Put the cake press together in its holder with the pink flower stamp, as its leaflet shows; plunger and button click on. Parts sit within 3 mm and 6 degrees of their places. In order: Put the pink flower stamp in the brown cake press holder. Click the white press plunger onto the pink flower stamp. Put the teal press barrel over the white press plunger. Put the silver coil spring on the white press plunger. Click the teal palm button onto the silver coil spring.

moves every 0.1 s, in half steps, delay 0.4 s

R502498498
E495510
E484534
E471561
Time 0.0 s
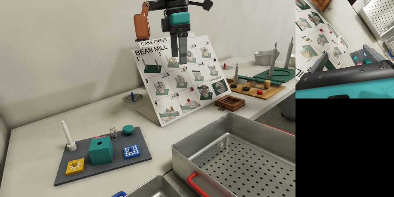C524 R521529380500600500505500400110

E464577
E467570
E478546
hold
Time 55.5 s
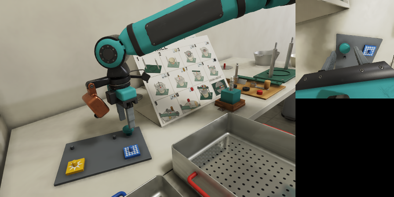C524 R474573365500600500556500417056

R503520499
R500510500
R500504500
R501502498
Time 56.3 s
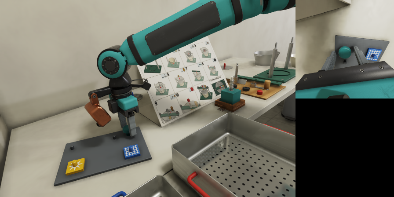C524 R474581366500600500556500417056

R501496498500500500490
R501498498500500500490
R501498498500500500490
hold
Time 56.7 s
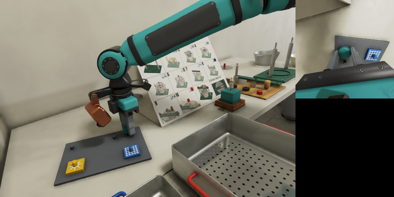C524 R474581366500600500556500417036

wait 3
R504486501
R512472503
R537460513
R565454522
R591450530
R606448536
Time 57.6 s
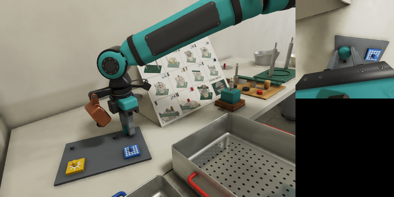C524 R474581365500600500556500417036

R614450541
R617452541
R617452541
R617454541
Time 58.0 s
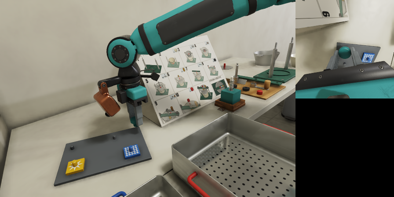C524 R483573369500600500556500417036

R619456542
R619458542
R619458542
R621460543
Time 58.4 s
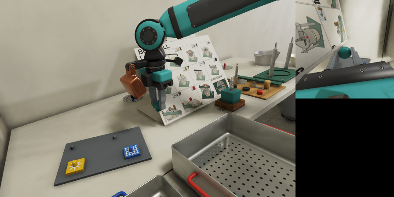C524 R504565376500600500556500417036

R621462543
R621462543
R622464541
R622468541
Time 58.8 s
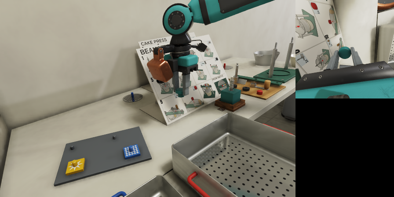C524 R525558384500600500556500417036

R621472543
R616476543
R603486536
R585494528
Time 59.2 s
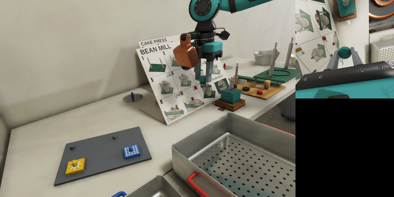C524 R546551392499600500556500417036

R559506520
R534510514
R517514507
R508510503
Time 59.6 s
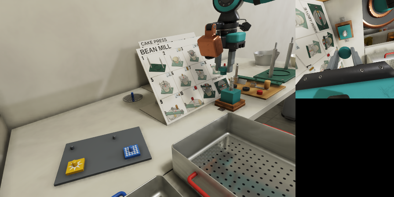C524 R567547399499600500556500417036

hold
hold
hold
hold
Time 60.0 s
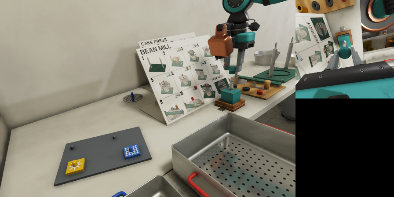C524 R575549402500600500556500417036

hold
R501506498
R500512500
R500516500
R503516499
R503516499
R503516499
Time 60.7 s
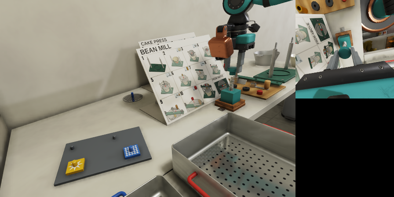C524 R575550402500600500556500417036

R500514500
R503514499
R503516499
R503520499
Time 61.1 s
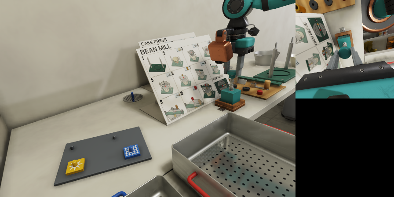C524 R575553402500600500556500417036

R501520498
hold
R501512498
R502506501
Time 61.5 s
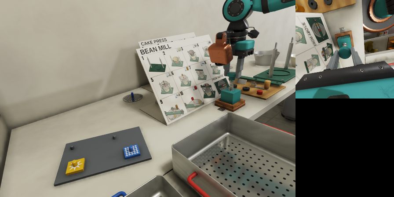C524 R575555402500600501556500417036

R502502501
R503498499
hold
hold
R503498499500500500512
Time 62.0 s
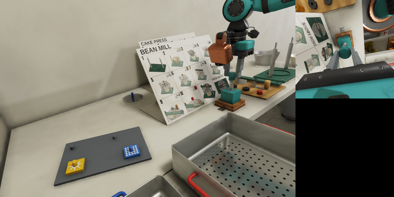C524 R575555402500600501556500417036

hold
hold
hold
hold
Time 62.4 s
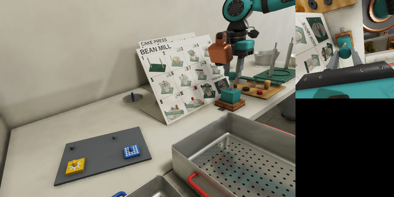C524 R575555402500600500556500417036

hold
R501486498
R501472498499500502532
R509452494
R519434486
R537418474
R549410463
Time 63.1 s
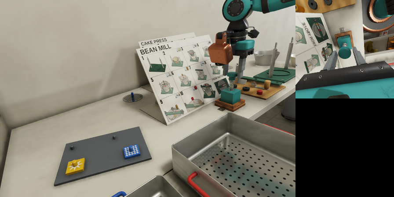C524 R575555402500600500556500417048

R556420460
R553434461
R543458469
R533478476
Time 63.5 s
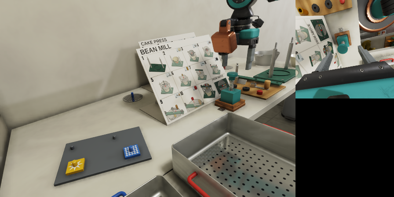C524 R578544400499600500556500417080

R519492486
hold
hold
hold
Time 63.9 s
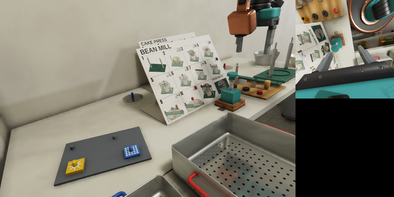C524 R587532393499600500556501417080

hold
hold
hold
hold
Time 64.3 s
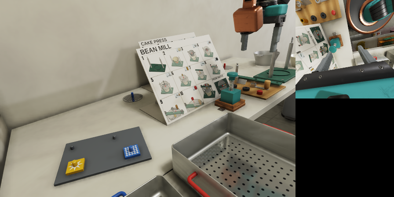C524 R589531392500600500556500417080

hold
hold
hold
hold
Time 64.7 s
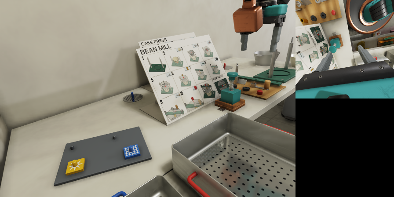C524 R589531392500600500556500417080

hold
hold
